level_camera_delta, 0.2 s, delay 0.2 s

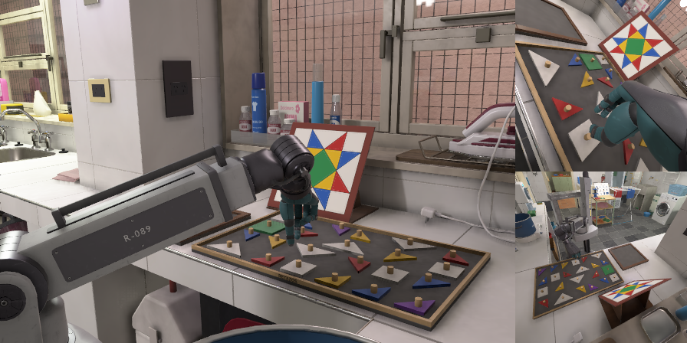R 68 362 973, 0 100 1, 21 -1 98, 22, tips 16 28 122, 23 66 123, 6 66 123, -9 32 78, -19 32 71. Base. Camera 1307, -1 21 98, 100 3 0

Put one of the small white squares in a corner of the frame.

R513505479499499500499t500500500i500500500m500500500r500500500l501500500
